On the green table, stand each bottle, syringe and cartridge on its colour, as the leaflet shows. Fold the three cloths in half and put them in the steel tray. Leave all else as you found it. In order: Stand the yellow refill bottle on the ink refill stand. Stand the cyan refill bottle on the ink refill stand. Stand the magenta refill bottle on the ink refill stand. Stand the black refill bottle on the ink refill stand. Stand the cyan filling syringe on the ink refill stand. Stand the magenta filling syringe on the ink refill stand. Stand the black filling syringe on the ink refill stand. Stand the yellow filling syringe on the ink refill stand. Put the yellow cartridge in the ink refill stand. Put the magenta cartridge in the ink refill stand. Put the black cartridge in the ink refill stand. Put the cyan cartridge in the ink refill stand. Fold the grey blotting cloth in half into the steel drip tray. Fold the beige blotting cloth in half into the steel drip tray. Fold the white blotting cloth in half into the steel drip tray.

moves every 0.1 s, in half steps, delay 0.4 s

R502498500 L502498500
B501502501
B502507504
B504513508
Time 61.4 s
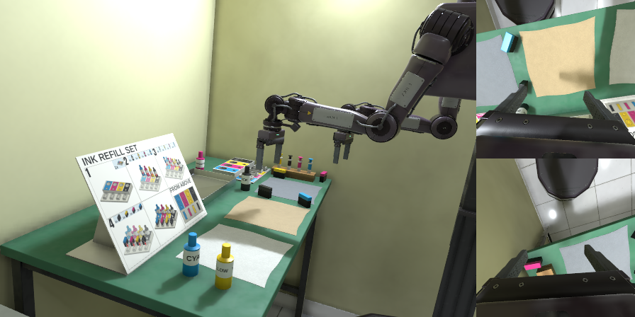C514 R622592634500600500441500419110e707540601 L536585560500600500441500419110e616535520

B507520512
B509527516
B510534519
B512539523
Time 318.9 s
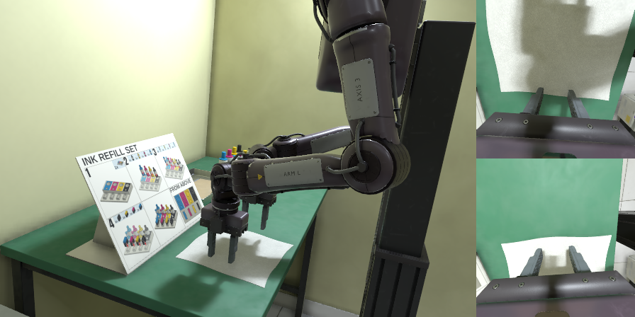C514 R524620503501600501591500458051e607538524 L501622455500600500591500459050e563536396

R502512500 L502504500
R502508500 L502502500
R502504500
hold
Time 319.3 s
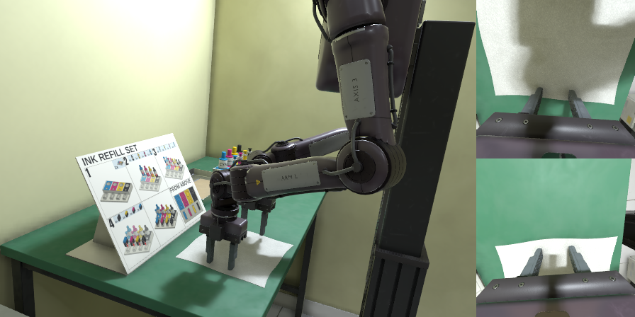C514 R524624503501600501591500458051e606538523 L501625455500600500591500459050e562536397

hold
hold
R502502502498500502500 L502500502500502500500
R502506504 L502504504
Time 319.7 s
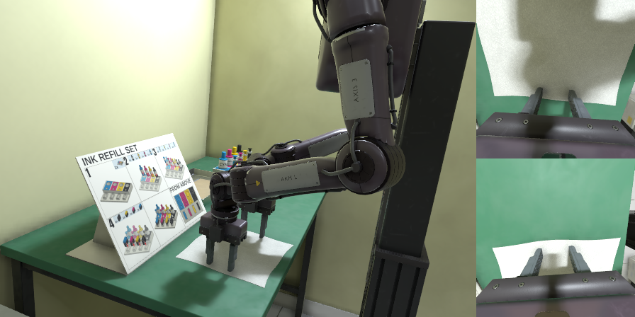C514 R524625503501600501591500458051e606538523 L501625455500600500591500459050e562537397

R502506502 L502504502
R502504502 L502504500
R502504500
R502504500500500500497 L502504500
R502504500500500500490
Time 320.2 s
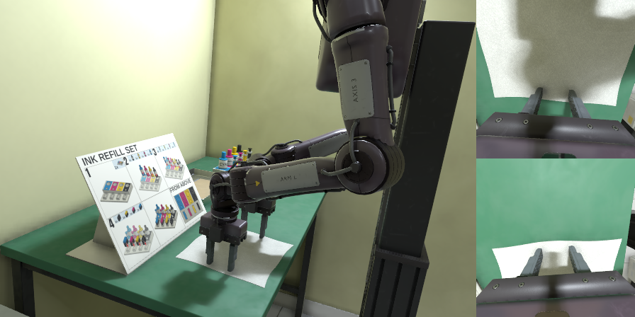C514 R524626504500600500591500458051e606538522 L501626455500600500591500458050e561537397

R502504500500500500490
R502504500500500500490
hold
R502504502500500500509
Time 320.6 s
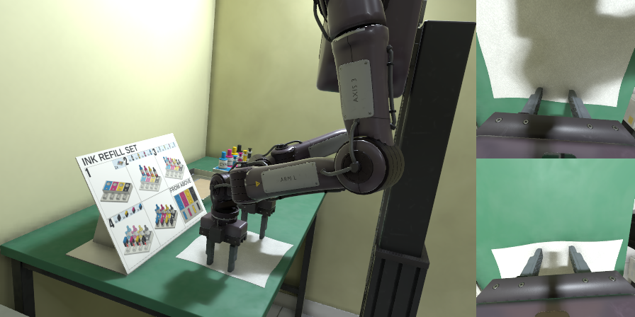C514 R524626504500600500591500458051e606538522 L501626455500600500591500458050e561537397

hold
hold
hold
hold
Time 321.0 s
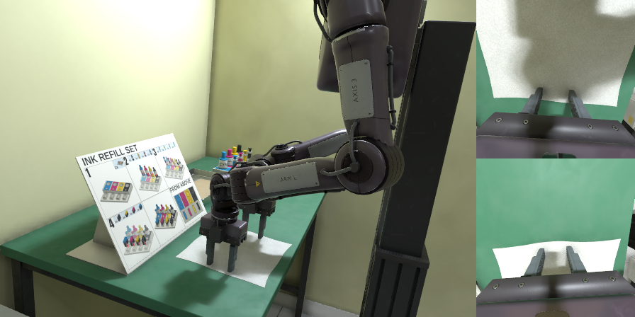C514 R524626504500600500591500458043e606538522 L501626455500600500591500458050e561537397

R504504500500500500497 L502504500502500500497
hold
L502504500500500500500
hold
R502504500500500500497
L502504500500500500497
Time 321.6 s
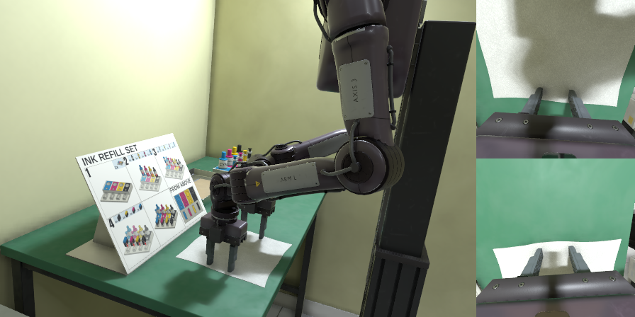C514 R524626504500600500591500458050e606538522 L501626455500600500591500458050e562537397

R502504502500500500497
L502504500500500500497
R504504500500502500497
L504504500500500500497
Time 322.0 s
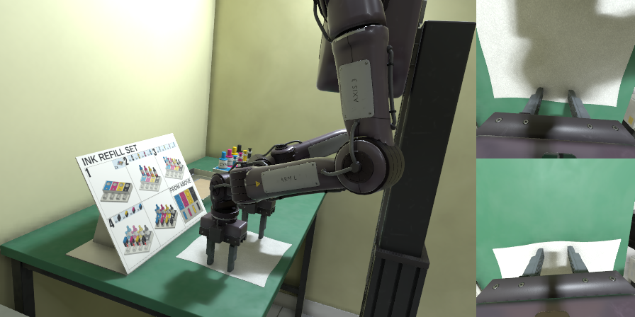C514 R524626504500600500591500459045e606538522 L501626455500600500591500458046e561537397

R504504500500500500497
L504504500500500500497
R502504502500500500497
L502504500502500500497
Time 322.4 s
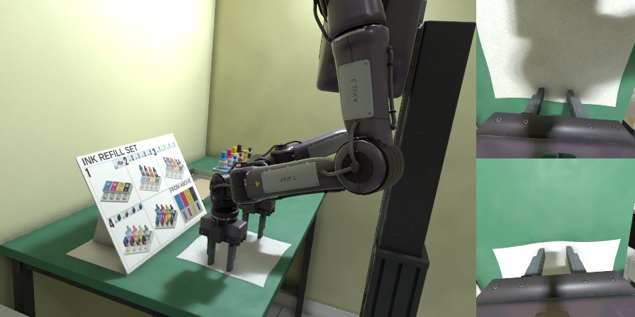C514 R524626504500600500591500458041e606538522 L501626455500600500591500458041e561537397

R504504501500500500497
L502504500500500500497
R504504501500500500497
L502504500500500500497
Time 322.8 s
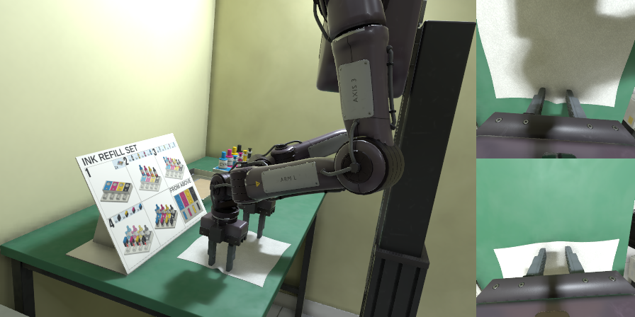C514 R524626504500600500591500458036e606538522 L501626455500600500591500458037e562537397

R502504502500500500497
L502504500500500500497
R504504500500500500497
L502504500500500500497
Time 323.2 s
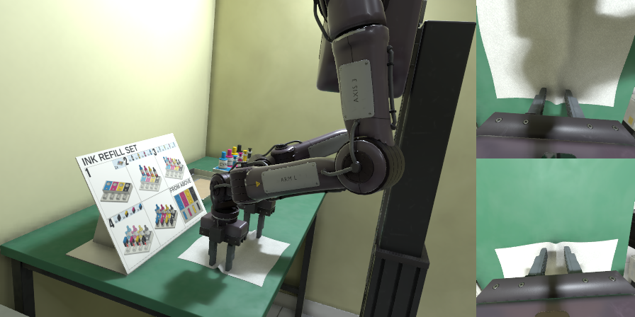C514 R524626504500600499591500458032e606538522 L501626455500600500591500458033e562537397

R504504500500500500497
L502504498500500500497
R502504502500500500497
L504504498500500500497
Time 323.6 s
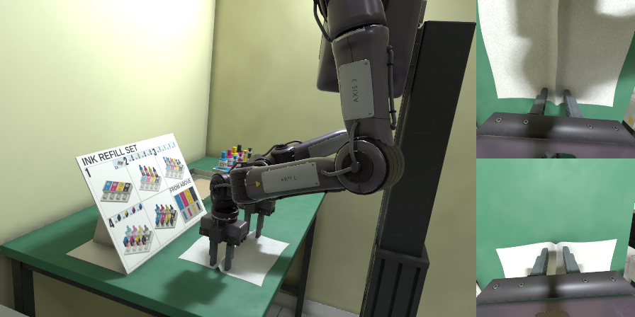C514 R524626504499600499591500458027e606538522 L501626455500600500591500458029e561537397

R502504502500500500497
L502504500500500500497
R504504500502500500497
L502504500500500500497
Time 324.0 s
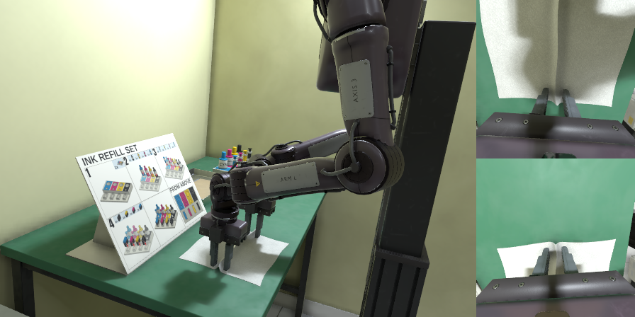C514 R524626504499600499591500458023e606538522 L501626455500600500591500458025e562537397

R504504500500500500497
L502504498500500500497
R502504502500500500497
L502504498500500500497
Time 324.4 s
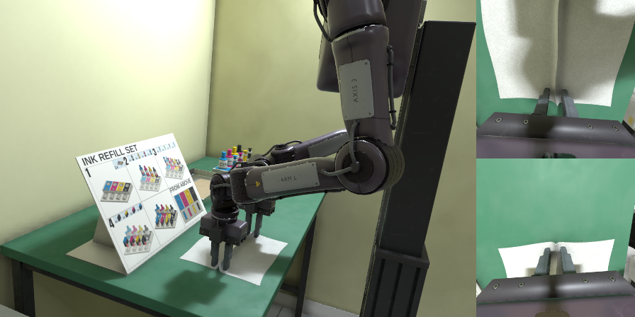C514 R524626504499600500591500458018e606538522 L501626455500600500591500458020e561537397

R502504502500500500497
L502504500500500500497
R504504500500500500497
L502504498500500500497
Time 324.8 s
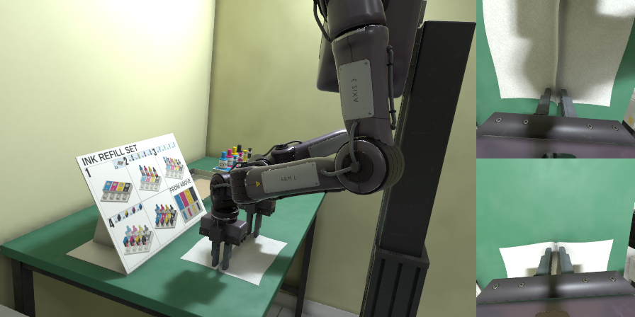C514 R524626504499600500591500458014e606538522 L501626455500600500591500458016e561537397

R504504501500500500497
L502504500500500500497
hold
L504504498500500500497
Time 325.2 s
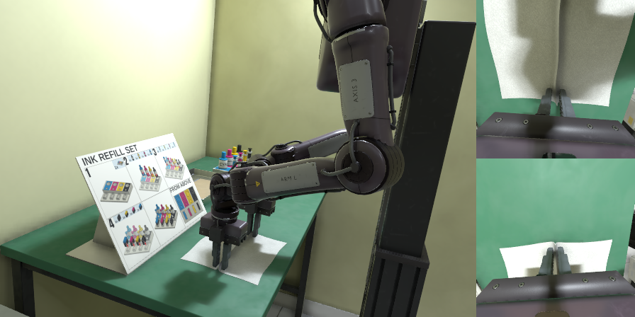C514 R524626504499600499591500458008e606538522 L501626455500600500591500458012e561537397

hold
L502504500500500500497
hold
hold
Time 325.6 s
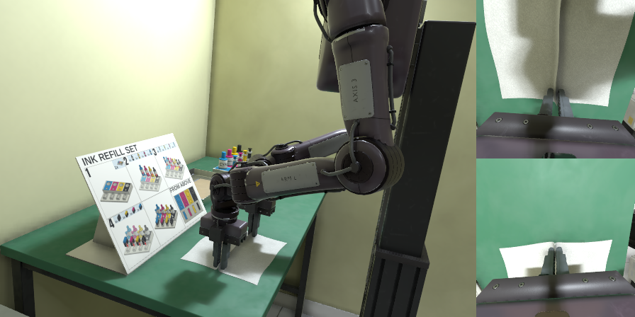C514 R524626504499600499591500458003e606538522 L501626455500600500591500458004e562537397

hold
hold
R502504502500500500497
hold
R502502502 L502502500
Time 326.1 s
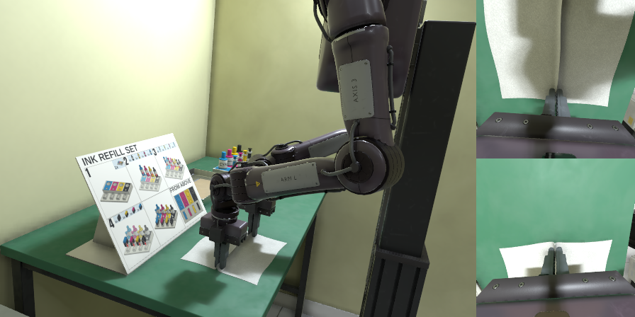C514 R524626504499600499591500458003e606538522 L501626455500600500591500458002e561537397

R502498502 L502498500
R502492502502502500500 L504492500
R504486500 L504486498
R502478500 L502480498
R502472500 L500472500500502502500
R502466500502500502500 L500466500
R500462500502500504500 L500464500502500504500
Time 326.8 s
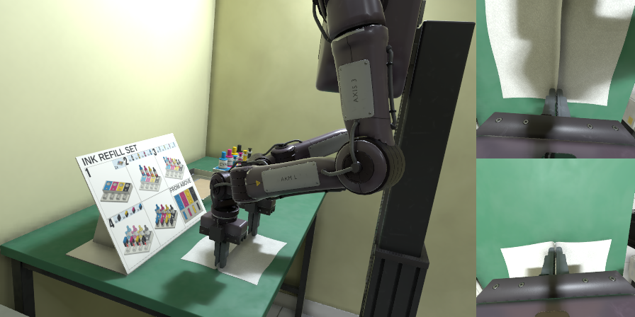C514 R524625504499600500591500458002e607538523 L502625455500600500591500458002e562536397

R498460502502500504500 L498462500
R498458502502500504500 L498458500503500506500
R500458500503500506500 L500458502503500506500
R500458500503500506500 L500458500501500506500
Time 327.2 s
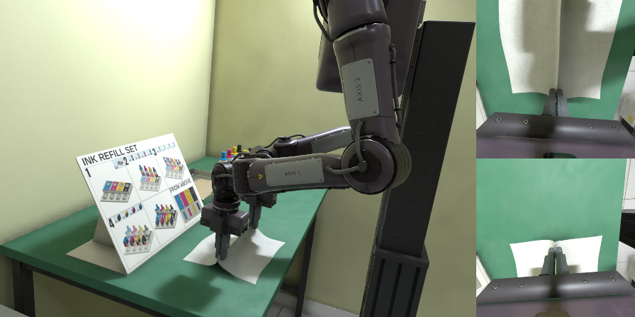C514 R524617504498600501591502458002e609537525 L501618455498600501591502458002e565535395

R498456502503500506500 L498458500501500506500
R495454505505498507500 L498456502503500506500
R493452507505498509500 L497454504505498507500
R491452511505498511500 L495452507505498511500
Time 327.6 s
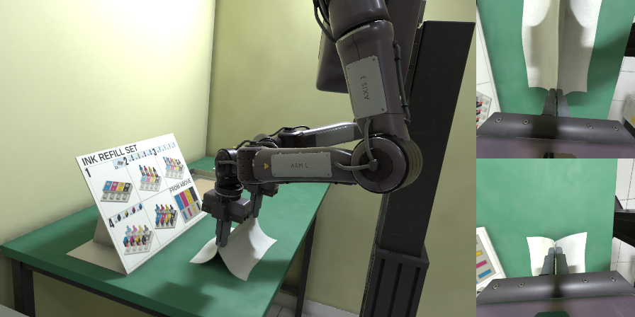C514 R523608504494600503590506458002e611536530 L501608455494600503590506458002e567534392

R490454515506498513500 L494454513506498515500
R487458522506498515500 L490456519506496517500
R482462530506496517500 L487458526506496517500
R478466535508496517500 L486462532508496517500
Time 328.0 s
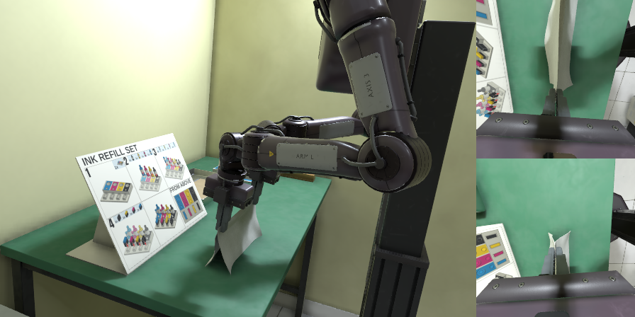C514 R521597506487599506590514459003e610535539 L500598456488599506590513459002e568532388

R480472535508496515500 L486470532508496515500
R484478530506496513500 L489478528506496513500
R489484522503498510500 L493484521503496512500
R496490513503498506500 L497488510503498508500
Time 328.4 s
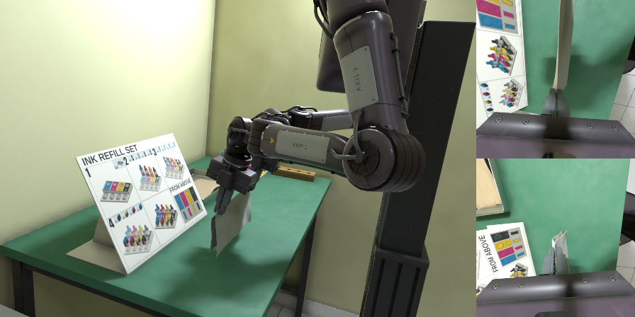C514 R517589512475596511589528463002e610531549 L497589462475596510589527462002e556530378

L500494504
R502498502
hold
R502500500500500502500
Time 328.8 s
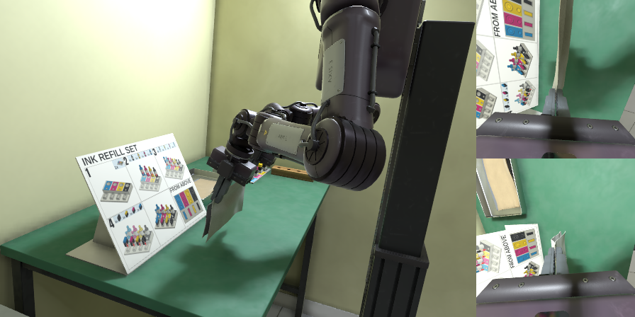C514 R514585517467594513587535466002e610529554 L494585467467594513587535466002e542528375

hold
hold
hold
hold
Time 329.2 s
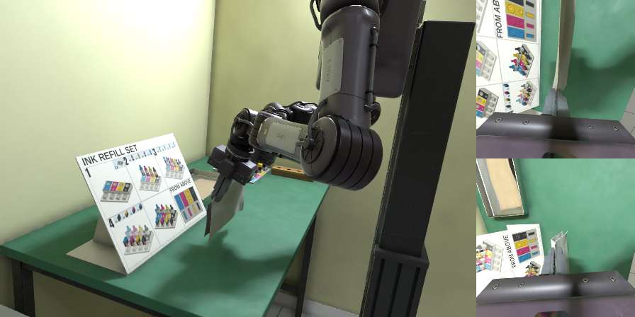C514 R514585517467593513587536466002e610528555 L495585467467593513587536466002e542528375

hold
hold
B500498500
B501491500
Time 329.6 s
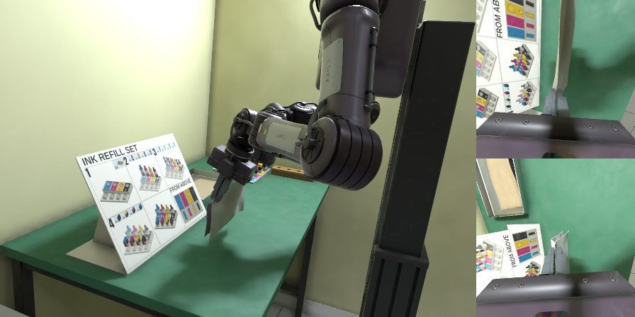C514 R514585517466593513587536466002e610528555 L495585467467593513587536466002e542528375

B502481500
B503472500
B504463500
B505455501
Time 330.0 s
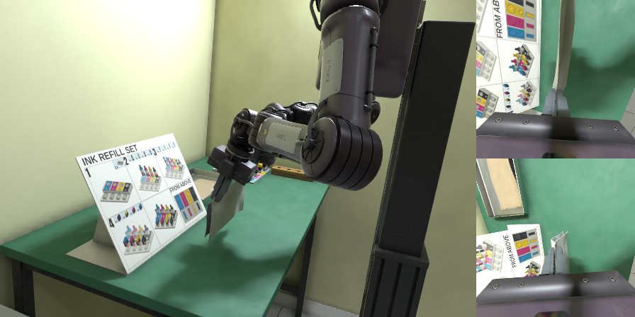C514 R514585518467593513587536466002e610528556 L495585468467593513587536466002e542528376

R502498502500500500500 B505449501
B506444501
B506441500
B506441500
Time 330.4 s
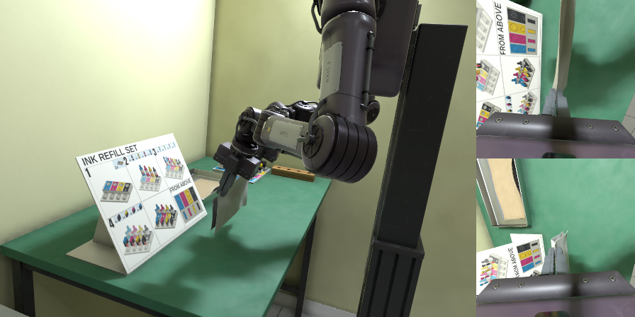C514 R518585534467593513587536466002e615528571 L499585484467593513587536466002e546528392

R502500502 B506442501
B506444501
B506448501
B505454500
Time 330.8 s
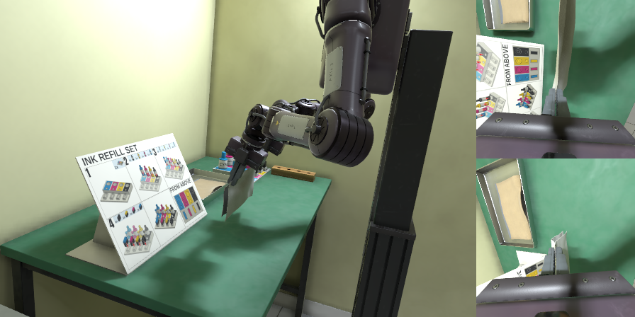C514 R525585559467593513587536466002e621528597 L506585509467593513587536466002e553528417

B504462500
B503470500
B502479501
B501489500
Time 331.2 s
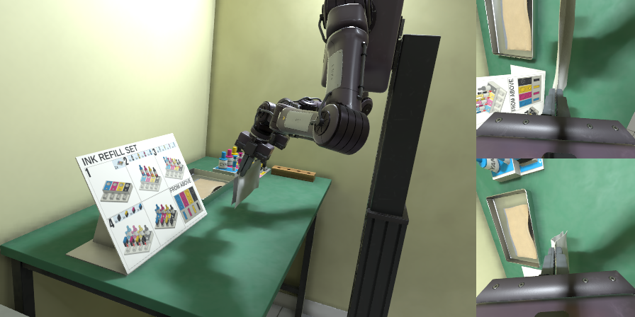C514 R531585582467593513587536466002e627528619 L512585532467593512587535466002e559528439

hold
hold
hold
hold
